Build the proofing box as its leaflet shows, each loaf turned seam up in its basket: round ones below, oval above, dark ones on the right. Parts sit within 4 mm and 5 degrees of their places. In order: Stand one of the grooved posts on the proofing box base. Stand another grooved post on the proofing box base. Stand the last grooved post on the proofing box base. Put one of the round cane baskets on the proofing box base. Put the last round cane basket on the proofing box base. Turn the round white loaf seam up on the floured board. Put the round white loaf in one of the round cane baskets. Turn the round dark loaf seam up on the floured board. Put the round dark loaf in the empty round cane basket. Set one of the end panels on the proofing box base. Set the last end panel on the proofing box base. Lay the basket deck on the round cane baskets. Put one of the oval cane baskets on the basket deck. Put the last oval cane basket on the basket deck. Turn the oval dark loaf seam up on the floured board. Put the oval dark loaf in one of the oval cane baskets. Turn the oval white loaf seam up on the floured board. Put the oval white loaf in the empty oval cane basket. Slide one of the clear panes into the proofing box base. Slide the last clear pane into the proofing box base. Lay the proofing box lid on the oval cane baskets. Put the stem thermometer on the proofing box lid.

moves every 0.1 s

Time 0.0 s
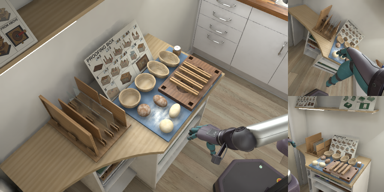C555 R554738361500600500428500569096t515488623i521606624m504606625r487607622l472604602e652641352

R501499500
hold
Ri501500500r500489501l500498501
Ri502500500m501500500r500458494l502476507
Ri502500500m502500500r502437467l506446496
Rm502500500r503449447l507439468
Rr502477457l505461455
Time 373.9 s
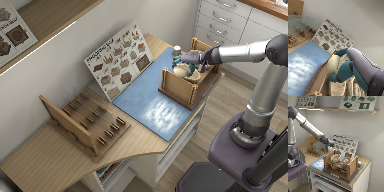C555 R546750471480598503419482556071t515506624i524593625m506591625r490543556l478542550e606643398

R531523543496505485500
R527529539500506484500
R521530531502505487500
R515527520503503491500
R509520511502502495500
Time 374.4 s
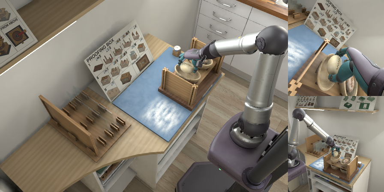C555 R555761484498600503421496561071t515506624i524593625m506591625r490543556l478542550e603646412

Rt502511500i500493501
R502504500
hold
Rt501514500i499491500m500493500
hold
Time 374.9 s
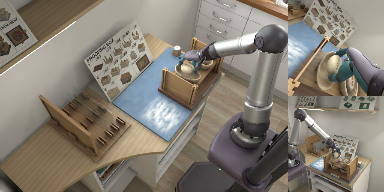C555 R557764485500600504422497562070t516506624i524592626m506590625r490543556l478542550e603647414

hold
R501508499
R501516498500501499500e507506516
R502524498e512510524
R501526499e517513527
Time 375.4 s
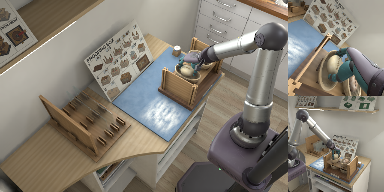C555 R556768485501600504422498562069t516507624i524591625m506589625r490543556l478542550e605649418

R501523500
R501518499
R501510499
hold
hold
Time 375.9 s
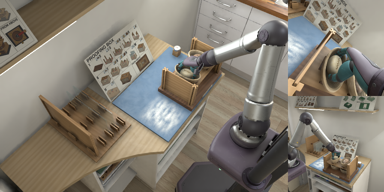C555 R557775485501600504422498563068t516507625i524591625m506589625r490543556l478542550e611653426

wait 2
R501500499t500510500i499494501m500497500
Rt500503500i500498500m500499500
Rt500499500i500501500m500501500
Rt500497500i500503500m500503500
Rt500495500i500505500m500505500
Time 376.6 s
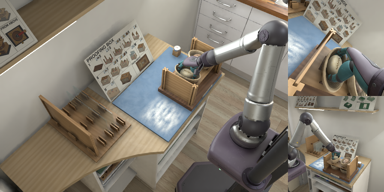C555 R557776485501600504422498563071t516505624i525593625m506590625r490543556l478542550e611653427

Rt500487500i499510500m500511500r500498504l501498504
Rt500489500i499506500m500508500r500499504l500499503
Rt500494500i499501500m500507500r500498507l501498506
Rm500506499r500499504l500499502
Rt500499499i500503499m500501499r500499506l501499505
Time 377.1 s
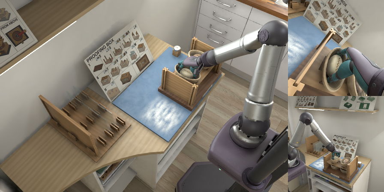C555 R557775485501600504422498563085t515498626i523600626m506596626r490541562l478540556e611653427

Rt501504501i500501500m500498500r500500502l501500502
R501500499t501509501i500499500m500495499r500501498l501501499
Rt501508501m500496500r500500497
R501499499t501506501r500500497
R501498499t500504500m500496500r500500497l500500498
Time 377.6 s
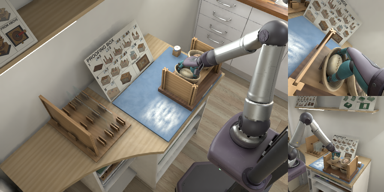C555 R557776485501600504422498563083t516500626i524600626m506596625r490541562l479540556e611653426

R501491499t500502500m500497500l500500498
R501483499t500500499i500501500m500498500r500501497l500500498
R501474499t500499500m500499500r500501499
R501471499t499497500m500504500r500500501l500500501
R501472499t499494499i500501499m500506500r500499504l500499504
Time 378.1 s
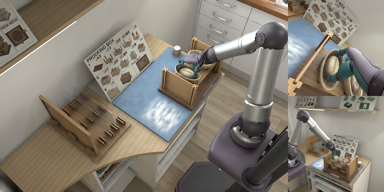C555 R557770485501600505422498563083t516499625i524601626m506594625r490542559l478540553e606649419

R501477499
R501485499t500497499i500500499
Ri500499500r500500502l500500502
Rr500500502
Rr500500502l501500502
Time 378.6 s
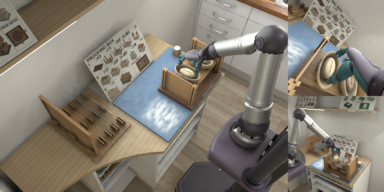C555 R557763485501600504422498563091t515494624i524600625m506600625r490541564l478539558e603647413

Rr500500502
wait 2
R501500499500499500500t500504501i500498500m500499500
R501502499500497501500t500508502i500496501m500496500r500500498l500500498
R500503500500495501500t500503500i500499500m500499500r500499500l500499500
R500503500500494501500t500498499r500500501l500500501
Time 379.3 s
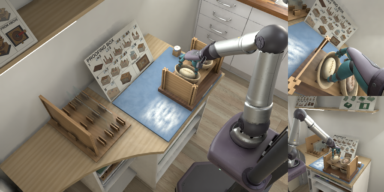C555 R557764485500600504420498561083t515499626i524597626m506597625r490540565l479539558e604647414

R500503500500494500500
R501504499500494500500
R501507499500494500500
R501512499500495501500
R500518499
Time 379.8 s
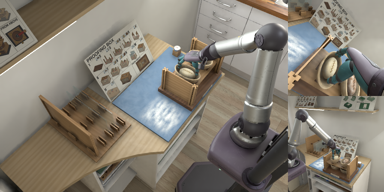C555 R557767485500600504415497553088t515495624i524598625m506599625r490541566l479539560e605649418

R500522499500498500500e511511523
R501523499e512511523
R501520500e512511520
R501513500e508508514
R501507499e504504507
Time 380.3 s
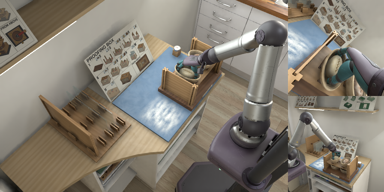C555 R556775485500600504415498552089t515495624i524598625m506599625r490541566l479539560e608653426

hold
hold
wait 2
Rt500505501i500498500m500498500r500500499l500500499
Rt500511501i500495501m500495500r500500497l500500497
Rt500515501i500493501m500493500l501500497
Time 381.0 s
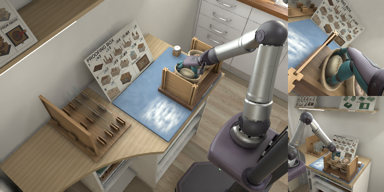C555 R557775485500600504415497552086t515497624i524598625m506599625r490541565l478539559e609653427

Rm500493500r500500497
Rt500514501i499492501m500492500r500500497l501501497
Rm500492500
Rt500512501r500500497l500500498
Ri500494501r500500497l500500498
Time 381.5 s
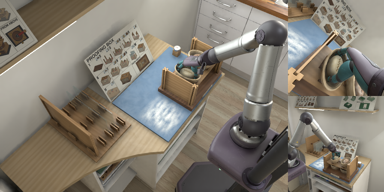C555 R557775485500600504415498552081t515500625i523595626m506597625r490541561l479540555e609653427

Rt501513501i500493501m500492501l500500498
Rr500501497l500501498
R501497499
R501492499
R501490499r499501499l500501499
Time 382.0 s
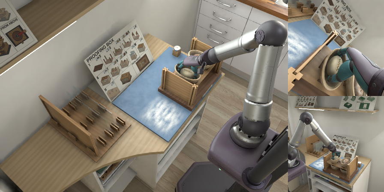C555 R557774485500600504415498552077t515502625i524593626m506594626r490541557l478541552e608653426

hold
hold
Rt500511500r500501499l500500499
R500498499
hold
Ri499494500m500493499
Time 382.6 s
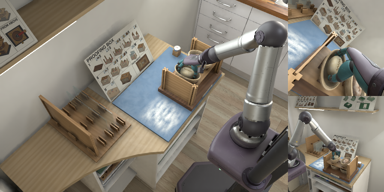C555 R557773485500600504415498552074t515504625i524593626m506594626r490543556l478542551e607652424

hold
hold
Rt500512500i500494500
hold
R501500499500502500500
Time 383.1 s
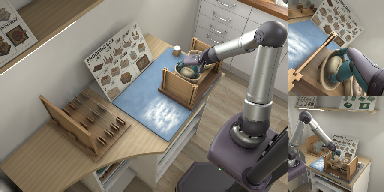C555 R556773485500600504415498552072t515504625i523591626m506592625r490543556l478542551e607652424

R501501499500504500500
R501502499500505501500
R501502499500505501500
R501502499500505500500t500512500i500493500m500493500
R501502499500505500500
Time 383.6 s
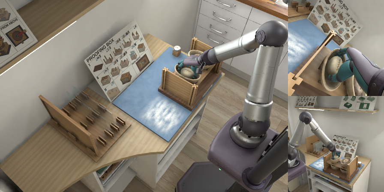C555 R557774485500600504418498558071t515505625i524590626m506592625r490543556l478542551e608652425

R500502499500506500500
R500502499500506501500
R500502499501505501500
R501502499501505500500
R501501498
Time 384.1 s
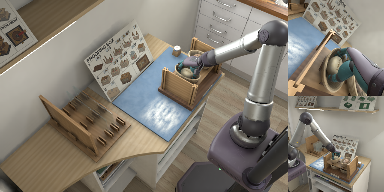C555 R556775485499600504423497564070t515505625i524589625m506591625r490543556l478542551e611653426

hold
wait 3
Rt501509500i499496500m500495500
Rt500503500i500499500m500498500
Rt500499500i500501500m500501500
Rt500497500i500503500m500503500
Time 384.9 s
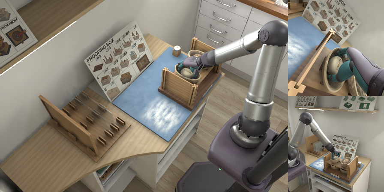C555 R556775485500600505424497565073t515504625i524591625m506593625r490543556l478542551e611653426

Rt500495500i500505500m500505500
Rt500490500i500510500m500509500r500500503l501499504
Rr500499504l500499503
Ri499503500m500504500r500498507l501498506
Rr500499504l500500503
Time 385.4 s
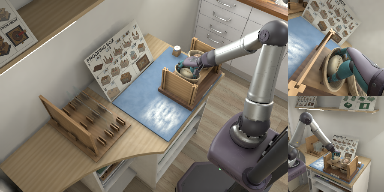C555 R556775485500600505424497565086t514498626i524600626m506598626r490541562l478540556e611653426

Rt501494498r500501503l500500503
Rt501493498m500504499r500500502l500500502
R501499499t501492498r500500502
Rt501492498
Rt501491498m500505499r500499501l501500501
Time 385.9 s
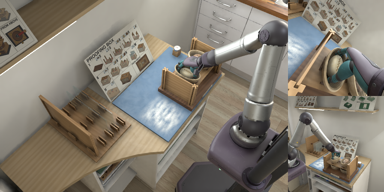C555 R556775485500600505424497565086t515497625i523600626m506598626r490541564l478540558e611653426

R501498498t501491498r500499501
R501491498t501490498m500506498
R501483499t501489497r500500501l500499501
R501475499m500507498r500500501
R501472499m500505499
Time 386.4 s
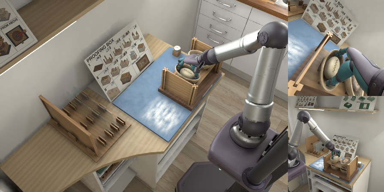C555 R556770485500600505424497564096t515488623i523600626m506604624r490540566l479539560e609650421

R501473498m500498501
R501477498t501500500m500496501
R501485499t500505502m500496501
Rt499507502
R501497500
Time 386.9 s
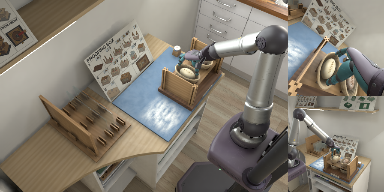C555 R556763484500600505424497565093t515492624i523600626m506600625r490540566l478539560e604647413

hold
hold
hold
R492494494501496501500t500513500i500489500m500488500
R482488489502492502500
R468480483504486503500t500512500i500490500m500488500
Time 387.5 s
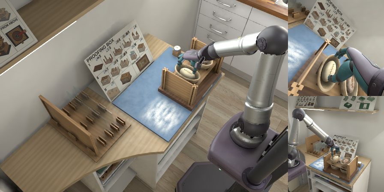C555 R554761483499600505421496562072t515504625i523591626m506591625r490540566l478539560e604646412

R458476478505482504500t500511500i500490500m500488500e502496488
R448477475507479505500t500512500i500489500m500488500
R442481474508477505500t500511500i500490500m500488500
R437487475508476506500t500510500i500488500m500488500
R435494476508476506500t500509500i500487500m500489500
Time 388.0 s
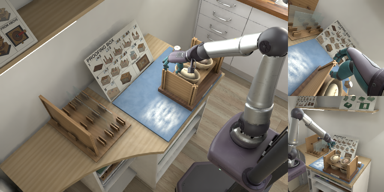C555 R530753473489598514407485532036t515521625i523573626m506571625r490540566l478539560e604645409

R434499477509477506500t500509500i500494500m500495500e496512531
R434503478509477506500t500503500i500495500m500496500e494516537
R434506478510477505500t500504500
R434508478510477504500t500502499i500496499m500497499
R434509478511477503500t500501500i500499500m500499500
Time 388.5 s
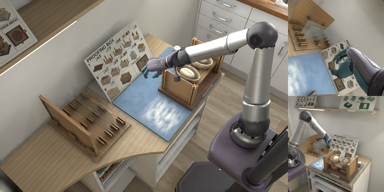C555 R502755464477595521403477498022t515528624i523565625m506565625r490540566l478539560e599652423

R434510478511477502500t500501500
R434511479512478500500
R434513479513478499500
R433513478513478498500
R434511477512478497500e441522496
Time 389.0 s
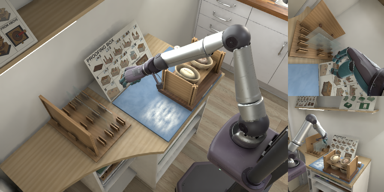C555 R477760456470591527408480467022t515528624i523566626m506565625r490540566l478539560e581661431

R434509477511477497500
R434506477510477496500
R434504477508477495500
R434501476507477494500
R438500477506478493500
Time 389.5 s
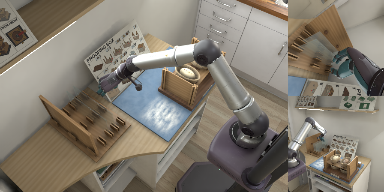C555 R449763446466590529423491437022t515529624i523566626m506565625r490540566l478539560e556671423

R444501479505480494500
R457505485503485495500
R472508491502490497500
R486507496
hold
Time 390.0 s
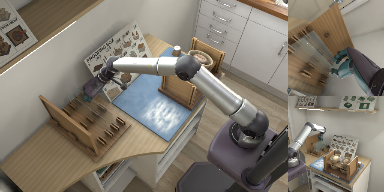C555 R432765440467591526438500422022t515529624i523566626m506565625r490540566l478539560e540686418

R499501499
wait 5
R502498500
hold
R503498501
R503498501500499500500
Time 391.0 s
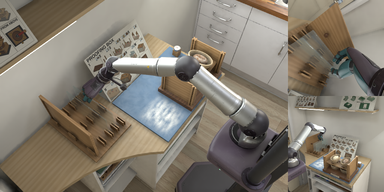C555 R431766439467591526438500422022t515529624i523566626m506565625r490540566l478539560e540687418

hold
hold
R501499500500500500500
hold
R501504500
R501513500
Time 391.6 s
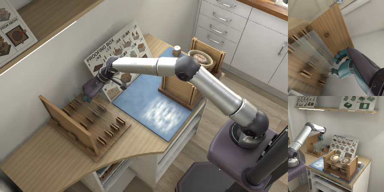C555 R431766440467591526438500421022t515529624i523566626m506565625r490540566l478539560e540687418

R500521501
R499524502
R499519502
R500511501
hold
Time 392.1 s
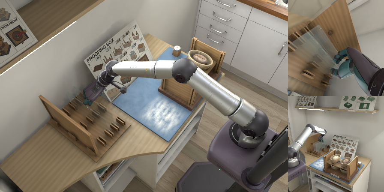C555 R431774440467591526438500421022t515529624i523566626m506565625r490540566l478539560e538692419

hold
hold
Rt500508500i498496500m498496501
Rt501513498i498491497m498491496
Rt502514497m498491496
Rt503515496i499491497m500492496
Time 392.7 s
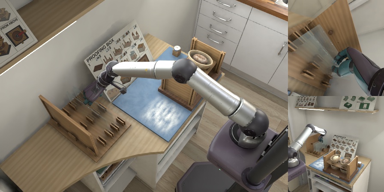C555 R431774440467591526438500421007t516537624i522559624m504559623r490540566l478539560e538692419

Rt502514496i499491496m500492495
Rt502514496
R502499500t502516494m500492496
Rt502517493
hold
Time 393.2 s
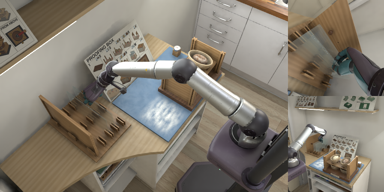C555 R431774440467591526438500421000t516542623i521557623m504557622r490540566l478539560e538692419

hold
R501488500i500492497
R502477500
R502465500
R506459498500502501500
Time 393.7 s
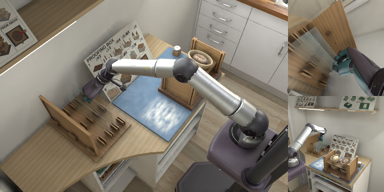C555 R431767440467591526438500421000t517542623i522557623m504557622r490540566l478539560e539689418

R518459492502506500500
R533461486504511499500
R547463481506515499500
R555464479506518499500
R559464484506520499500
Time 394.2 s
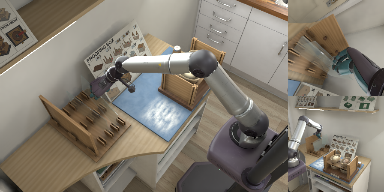C555 R446752435473589537426505433000t517541623i522557623m504556622r490540566l478539560e550668407

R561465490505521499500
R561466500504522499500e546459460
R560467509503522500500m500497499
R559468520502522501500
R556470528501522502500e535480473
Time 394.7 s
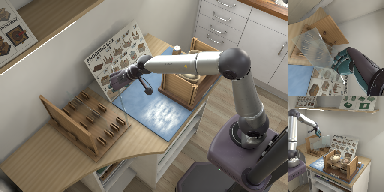C555 R470739438485587547409507459000t518542623i522557623m503553621r490540566l478539560e569651392

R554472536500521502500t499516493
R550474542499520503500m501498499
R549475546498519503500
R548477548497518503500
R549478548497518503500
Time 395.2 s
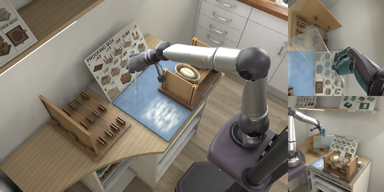C555 R488730454494587548401503483000t518542623i522557623m504554621r490540566l478539560e581645387

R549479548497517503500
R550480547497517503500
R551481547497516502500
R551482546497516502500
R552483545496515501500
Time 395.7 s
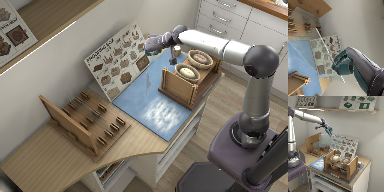C555 R510722475503590544400498509000t518542623i522557623m504554621r490540566l478539560e587644388

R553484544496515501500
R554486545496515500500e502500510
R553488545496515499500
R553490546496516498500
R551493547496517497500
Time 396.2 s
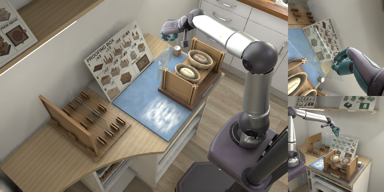C555 R531717494512592537405500530000t518542623i522557623m504554621r490540566l478539560e587644392

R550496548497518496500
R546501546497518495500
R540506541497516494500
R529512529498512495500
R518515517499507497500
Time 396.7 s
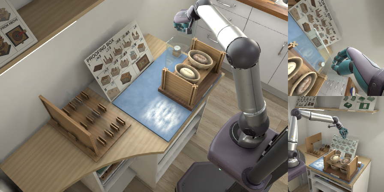C555 R547720511526592529414509550000t518542623i522557623m504554621r490540566l478539560e578648400

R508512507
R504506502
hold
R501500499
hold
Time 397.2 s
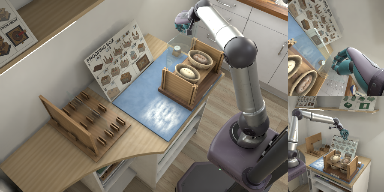C555 R549722512527592529415509552000t518542623i522557623m504554621r490540566l478539560e576650402

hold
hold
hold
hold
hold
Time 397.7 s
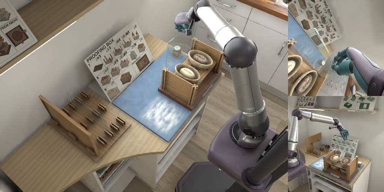C555 R548722512527592529415509552000t518542623i522557623m504554621r490540566l478539560e576650402

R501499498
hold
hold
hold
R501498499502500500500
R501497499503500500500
